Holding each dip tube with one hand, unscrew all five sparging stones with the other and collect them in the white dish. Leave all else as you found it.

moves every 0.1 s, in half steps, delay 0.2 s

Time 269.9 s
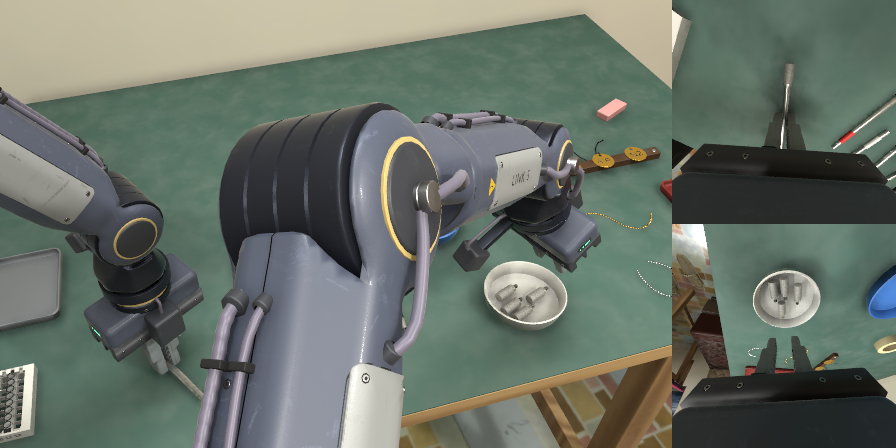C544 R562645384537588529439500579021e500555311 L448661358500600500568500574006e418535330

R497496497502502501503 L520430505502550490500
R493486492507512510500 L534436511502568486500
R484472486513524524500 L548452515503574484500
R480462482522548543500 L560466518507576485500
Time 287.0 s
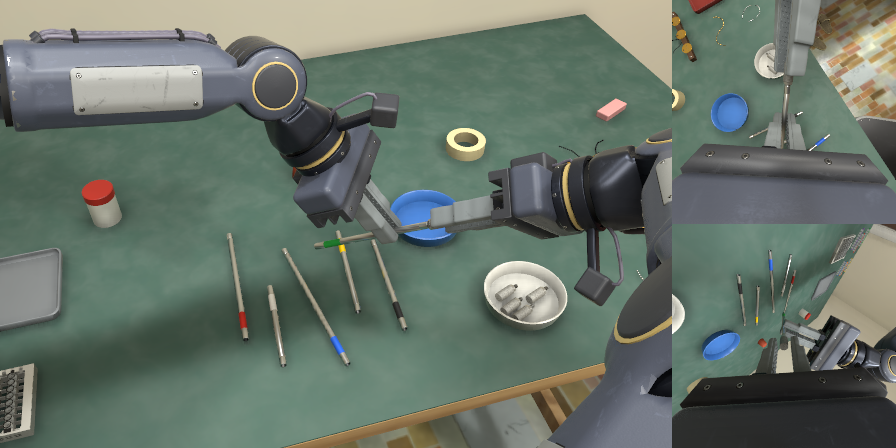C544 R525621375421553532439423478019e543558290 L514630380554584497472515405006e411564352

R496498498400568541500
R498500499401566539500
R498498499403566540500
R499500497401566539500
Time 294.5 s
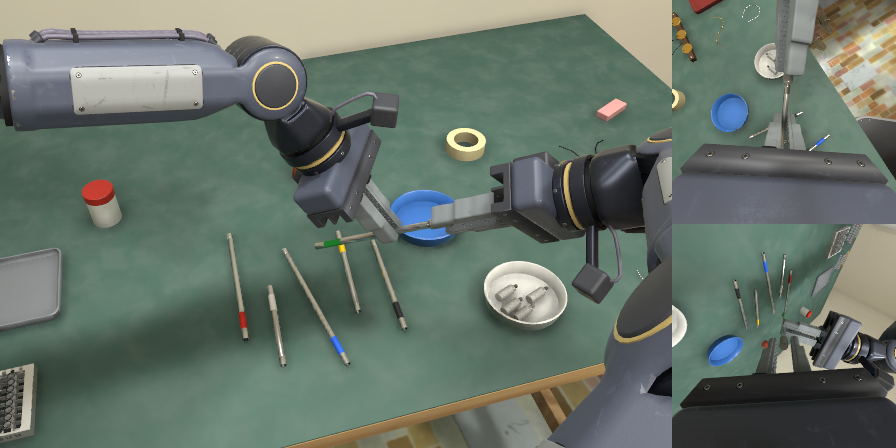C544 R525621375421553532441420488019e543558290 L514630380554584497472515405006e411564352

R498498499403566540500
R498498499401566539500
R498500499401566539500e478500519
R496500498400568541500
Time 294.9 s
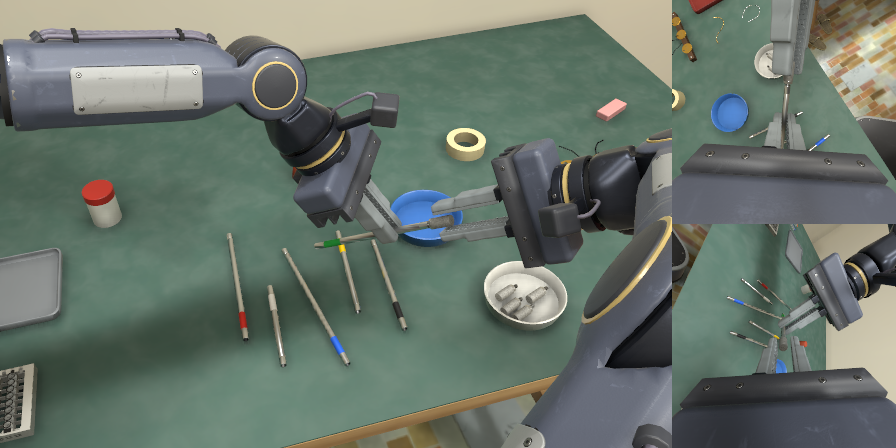C544 R525621375421553532479428567019e539556292 L514630380554584497472515405006e411564352

R496498498403566540500
R499498497400566541500
R499498497399568540500
R498500499399568540500
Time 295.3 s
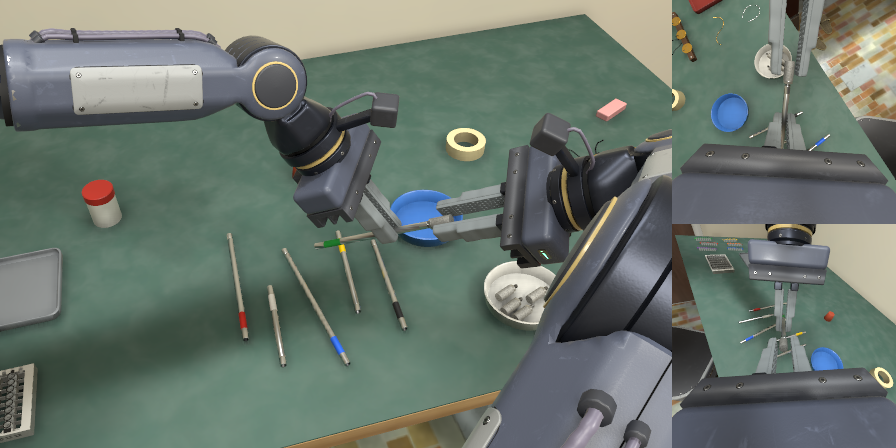C544 R525621375421553532532490594019e536555295 L514630380554584497472515405006e411564352

R496498498401568539500
R498498499400568541500
R496498498400568541500
R496498498401566539500
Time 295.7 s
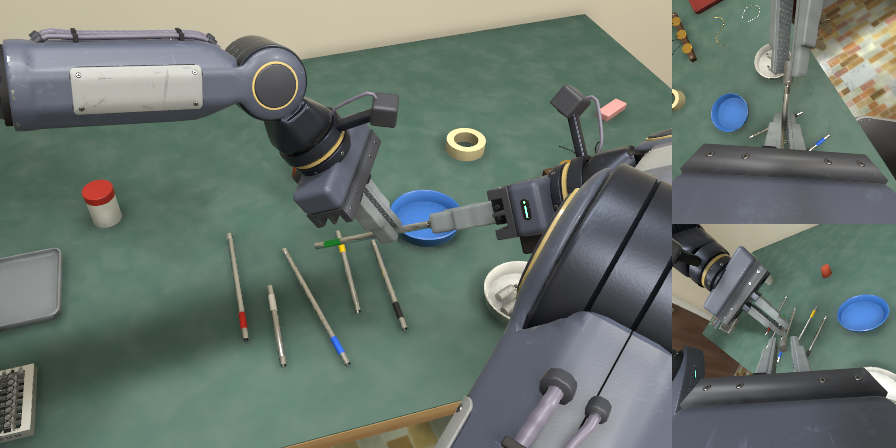C544 R525621375422553532562561550019e533555297 L514630380554584497472515405006e411564352

R498498499401566539500e482504516
R499498497407562537481
R496500498438542525500
hold
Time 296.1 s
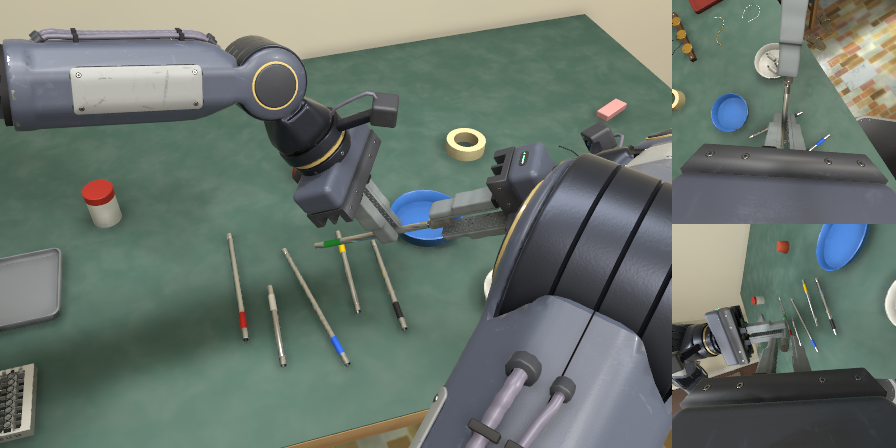C544 R525621375421553532544584469019e530555299 L514630380554584497472515405006e411563352

hold
hold
R499498497500500500500
hold
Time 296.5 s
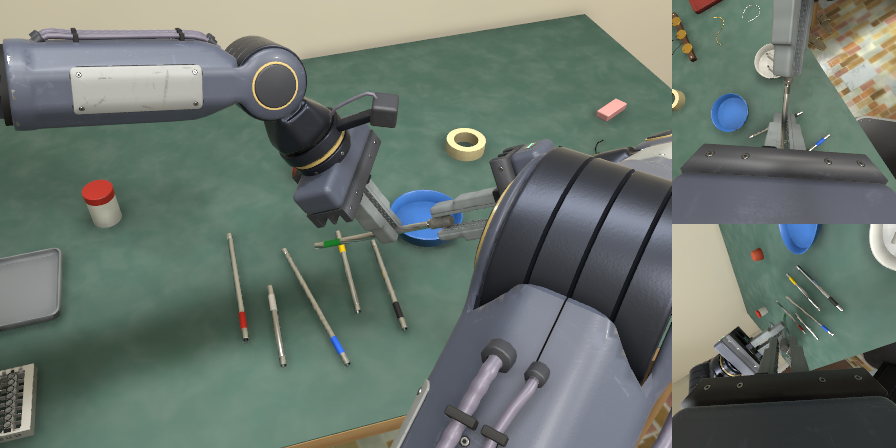C544 R525621375421553532533580449011e529555299 L514630380554584497472515405006e411564352

hold
R498498499541474483500
R498496499578446467500
R499496497599434461500
R499498497598434463500
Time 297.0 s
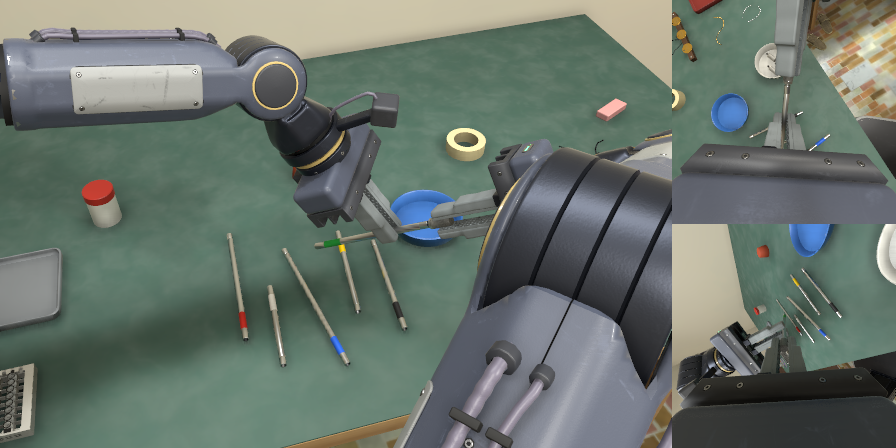C544 R525621375422554532549584479011e530555299 L514630380554584497472515405006e411564352

R501498498599434461500
R501498498601432460500
R501498498601434460500e511506496
R499496497601432460500
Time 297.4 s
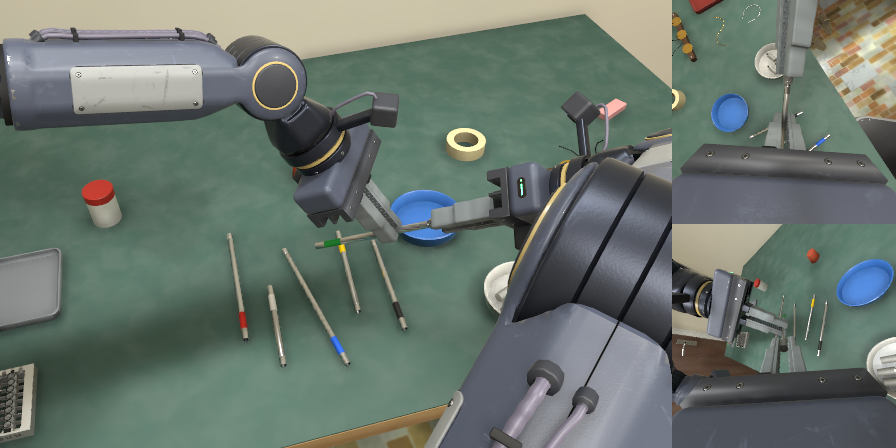C544 R525621375421553531560555558011e534555297 L514630380554584497472515405006e411563352

R499496497600434459500
R501496498601432460500
R501498498601432460500
R501498498599434461500
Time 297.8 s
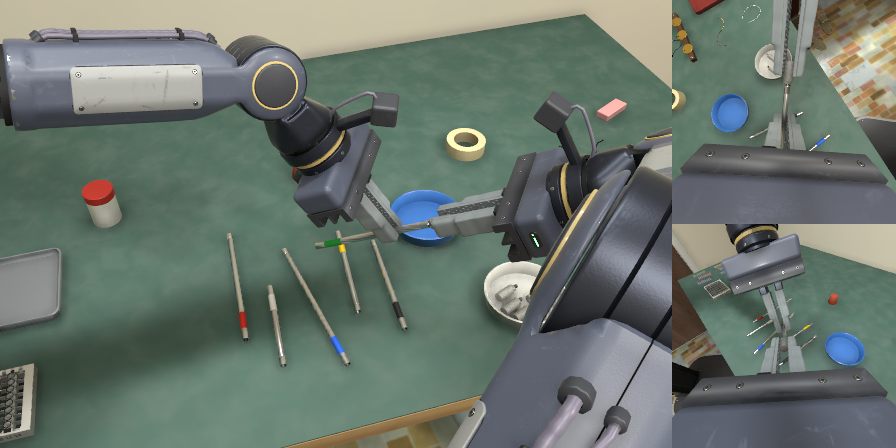C544 R525621375422553532526482595011e536555295 L514630380554584497472515405006e411564352

R501498498599434461500
R501496498601432460500
R501498498601432460500
R501496498601434460500
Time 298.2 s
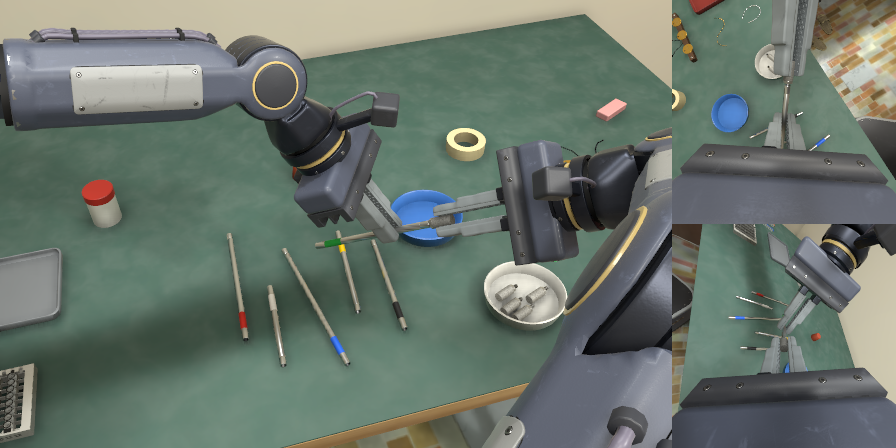C544 R525621375421553531473424560011e540556292 L514630380554584497472515405006e411564352

R501496498599434461500
R501496498601434460500
R501498498601434460500e514512493
R501496498601434462500
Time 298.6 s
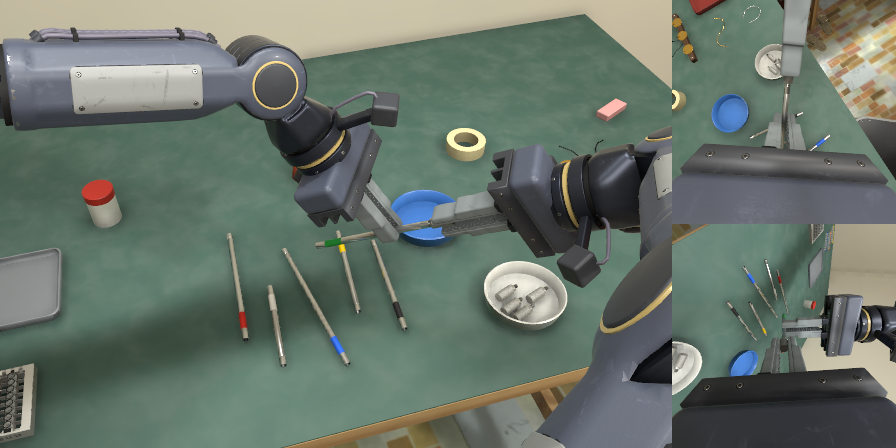C544 R525621375421553531439423479011e543558290 L514630380554584497472515405006e411564352

R501496498599434461500
R501496498601434460500
R501496498601432460500
R501496498599434461500
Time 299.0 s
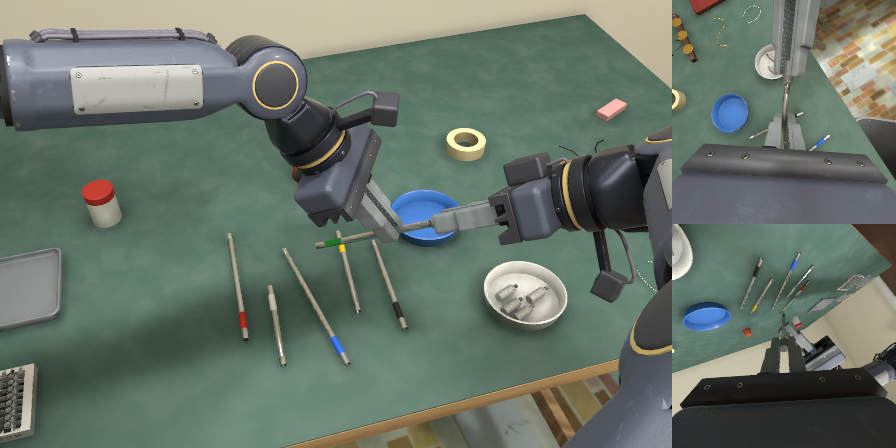C544 R525621375422553532457490410011e546560287 L514630380554584497472515405006e411564351

R501496498601432460500
R501496498599434461500
R501496498601434460500
R501496498593440465500
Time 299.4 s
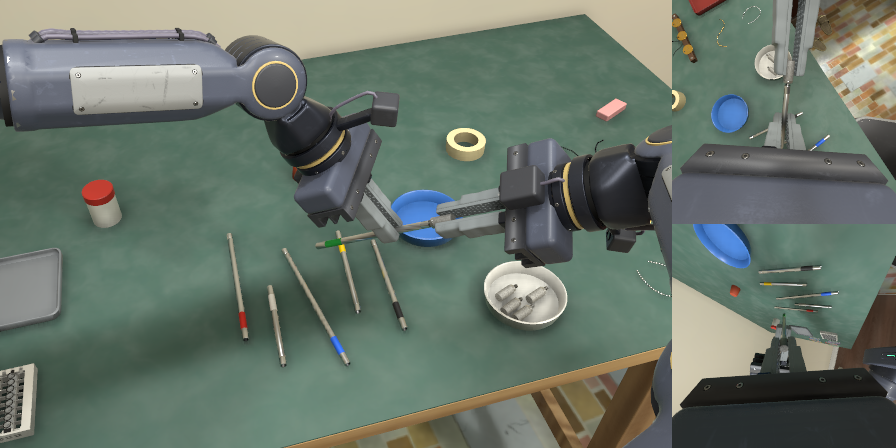C544 R526621375422554531502553415011e550563285 L514630380554584497472515405006e411564351

R501496498561460477500
R501496498526484492500
hold
hold
